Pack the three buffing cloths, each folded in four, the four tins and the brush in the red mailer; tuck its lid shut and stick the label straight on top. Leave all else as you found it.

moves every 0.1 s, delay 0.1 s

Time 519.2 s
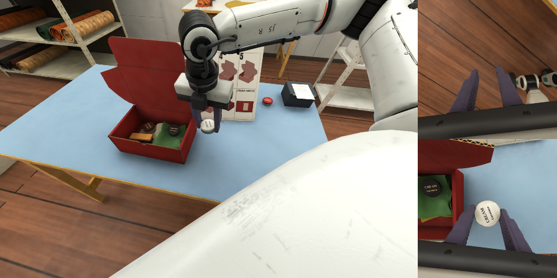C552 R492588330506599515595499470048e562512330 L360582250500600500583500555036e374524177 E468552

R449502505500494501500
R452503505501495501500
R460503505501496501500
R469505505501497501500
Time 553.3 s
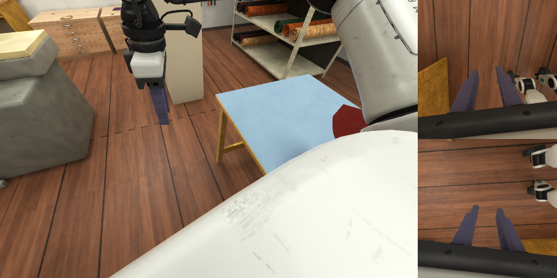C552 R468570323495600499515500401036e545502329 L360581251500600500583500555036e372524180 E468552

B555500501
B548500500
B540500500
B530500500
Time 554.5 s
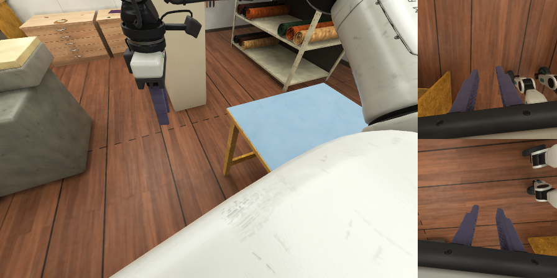C552 R468570323495600499515500401036e548502326 L360582251500600500583500555036e374524179 E468552

B501500464
L501500501 B501500458
B501500453
B502500448
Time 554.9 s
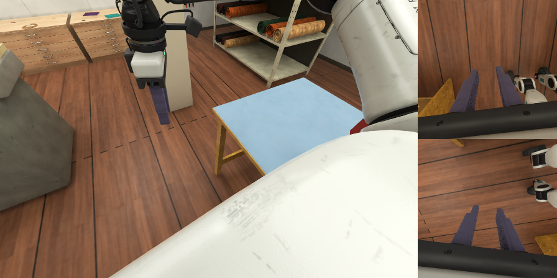C552 R468570323495600499515500401036e549502326 L360581251500600500583500555036e373524180 E468552

B502500443
R501500500 B502500439
L500500501 B502500435
B502500431
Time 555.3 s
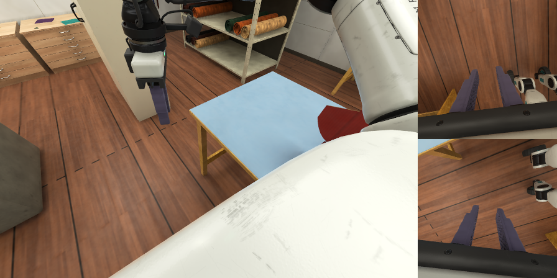C552 R468570323495600499515500401036e550502326 L361581251500600500583500555036e373524181 E468552

B502500428
B502500425
B502500422
B502499420
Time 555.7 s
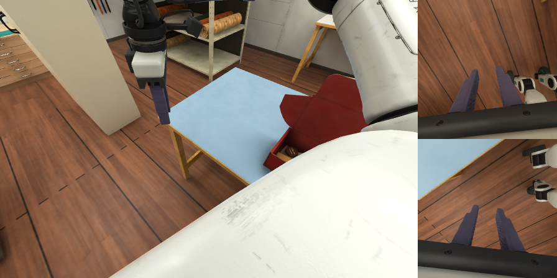C552 R468570323495600499515500401036e550502325 L361582251500600500583500555036e373524182 E468552

B502499418
B502500417
B502500416
B503500415
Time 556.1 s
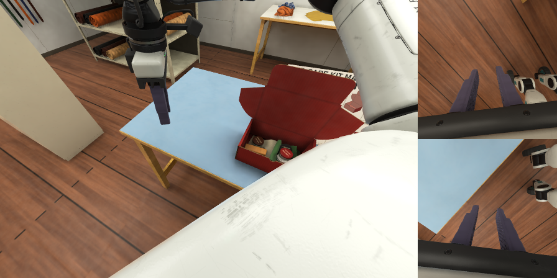C552 R468570323495600499515500401036e551502325 L360581251500600500583500555036e373524182 E468552

B503500415
B502500416
B502500417
B502500418
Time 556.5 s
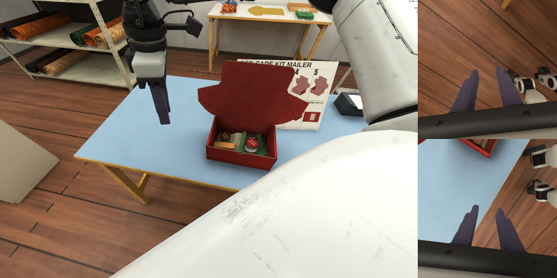C552 R468570323495600499515500401036e551502325 L361582251500600500583500555036e373524182 E468552

B502500420
B502500422
B503500425
B503500427
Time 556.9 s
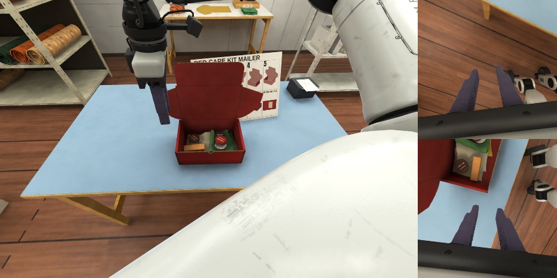C552 R468570323495600499515500401036e550502326 L360581251500600500583500555036e373524182 E468552

B502500431
B501500435
B502499439
B502499443
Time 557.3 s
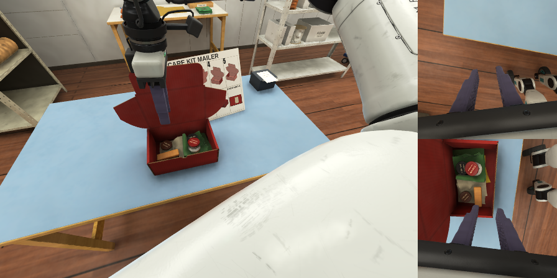C552 R468570323495600499515500401036e549502326 L360581251500600500583500555036e373524181 E468552

L500500500 B502500447
B501500452
B501500458
B501500464
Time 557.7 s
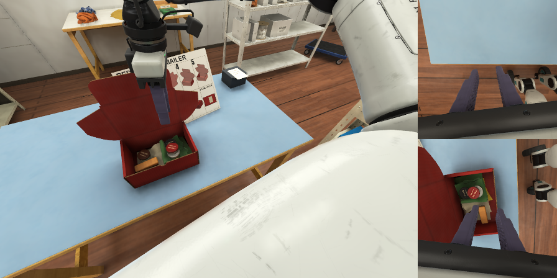C552 R468570323495600499515500401036e549502326 L361581251500600500583500555036e373524180 E468552

R499500500 B501500469
L499500499 B501500474
B500500480
B500500487
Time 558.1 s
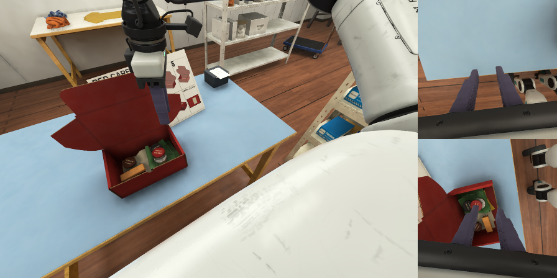C552 R468570323495600499515500401036e547502326 L360581251500600500583500555036e374524178 E468552

R499500499 L500500499 B500500493
hold
hold
hold
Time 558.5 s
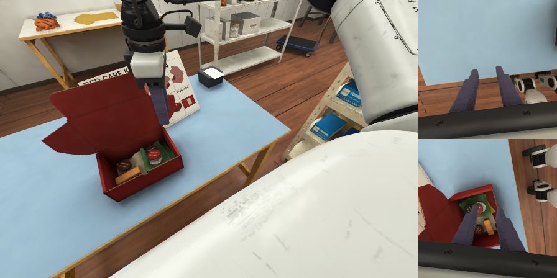C552 R468570323495600499515500401036e546502326 L360581250500600500583500555036e374524177 E468552

hold
E502500
E517497
E545492
E576486
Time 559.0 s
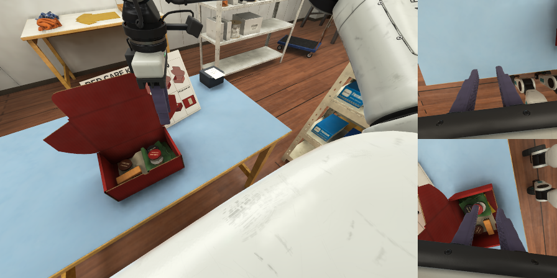C551 R471570324495600500511500401036e550502325 L361581255500600500585500552036e372524182 E471551

E597482
E599482
E581485
hold
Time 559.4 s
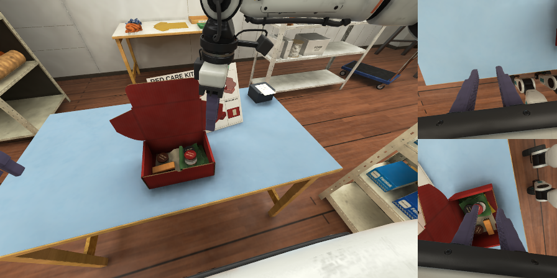C547 R510572326495600502472500404036e583504296 L382583305500600500599500516036e364526232 E493547

hold
hold
hold
hold
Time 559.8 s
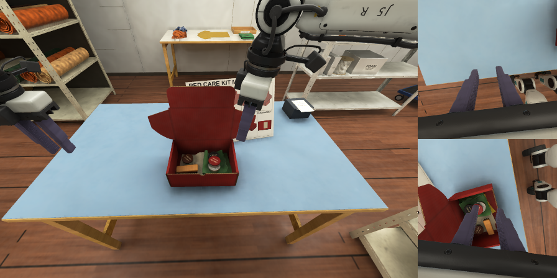C546 R522573324495600502461500408036e591504285 L393584318500600500600500504036e366526248 E500546

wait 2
R501500501500499500500 L501499501500501500500
R502500502500497501500 L502499502500503499500
R503500504500495501500 L505498505501505498500
R504500506501494501500 L507498507501507498500
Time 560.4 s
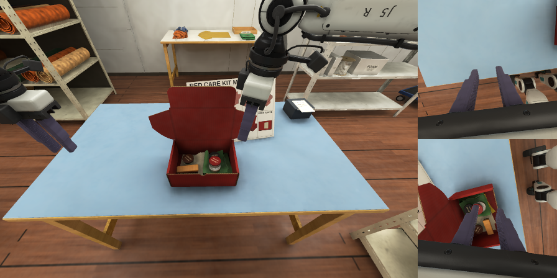C546 R523573325494600502465500406036e592505285 L394583319502600501600498500036e366526249 E500546

R506499508501492502500 L509497508501509498500
R507499509501491503500 L511496509501511497500
R509500510501489503500 L513495511501513497500
R509500511501488503500 L514495513501514496500
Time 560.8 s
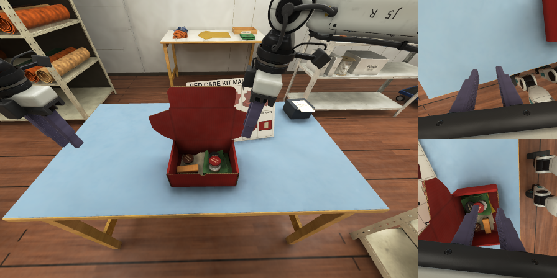C546 R526572328490599502478500402036e595507285 L398581323506600501598495483036e368525252 E500546

R509499512501488503500 L515495514502515496500
R510499512501488503497 L515495514502516496497
R510499513501488504500 L516494515502516495500
R510499514502488504500 L517494515502517495500
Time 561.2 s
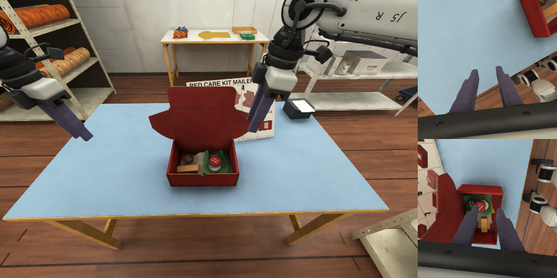C546 R530572334484599501497501400036e598511285 L405579329513599502591489460036e371524258 E500546

R510499514501489504500 L517495515503517496500
R510499513501490504500 L516496515503516496500
R510499513501492504500 L516496515503516496500e510496514
R509500513501494504500 L515497514503516496500e510495513
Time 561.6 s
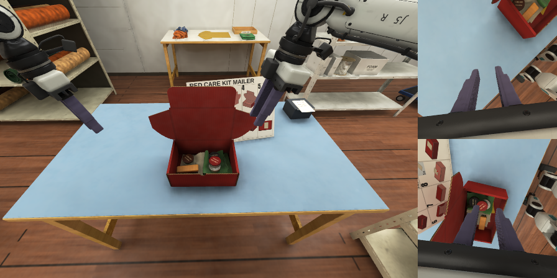C546 R534571340478598500512503401033e599514285 L412577336520598501577485438033e375524265 E500546

R508500512500496504500 L515497513503515496500
R507500512500497504500 L514498513503514496500
R506500512500499504500 L514499513504513496500
R507501513499501504500 L514499514505513496500
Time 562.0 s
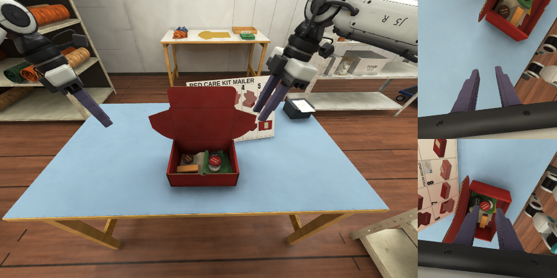C546 R538571345472596499516504401033e600517285 L419576341526597501560484422033e379523270 E500546

R507502514499502504500 L516499514505514496500
R506502515499502505500 L517499515505515495500
R507503515499503505500 L517499516506516495500
R507503515499504505497 L517499516507516495500
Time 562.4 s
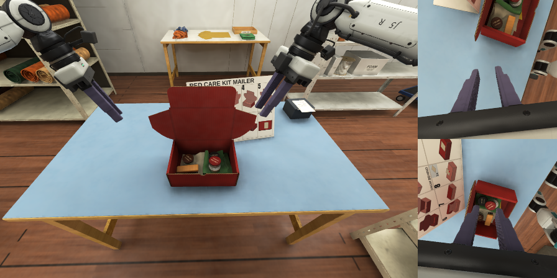C546 R541572351465594498513502401033e598519287 L426576348533594501540487409033e384525276 E500546

R506503515499504505500 L517499515507515494500
R506504514499503505500 L517499515506514494500
R505504514499503505500 L515499514506513495500
R505503513499504504500 L514499513506512495500
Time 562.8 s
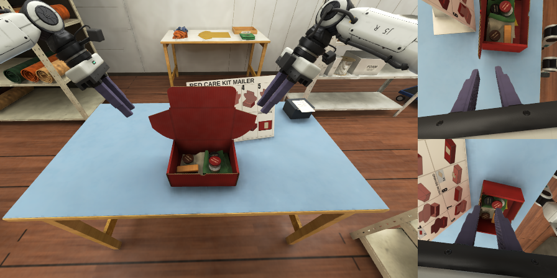C546 R543574358458591498508501400030e596522289 L433575355541591502518494402033e390527281 E500546

R504503510499503504500 L512499510505510496500
R503502509499502503500 L510499508504508496497
R503502507500502502500 L507499506503506497500
R501501504500502501500 L503500504502503499500
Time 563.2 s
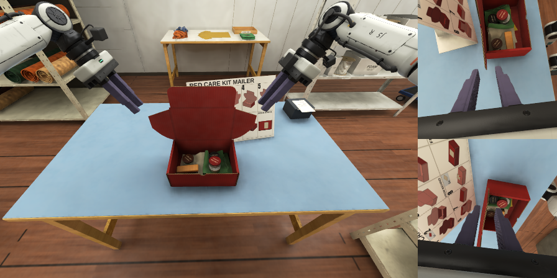C546 R545575362453588498504500400030e593524290 L437575358547589501504499400033e394528284 E500546

L502500502501501500500
hold
hold
hold
hold
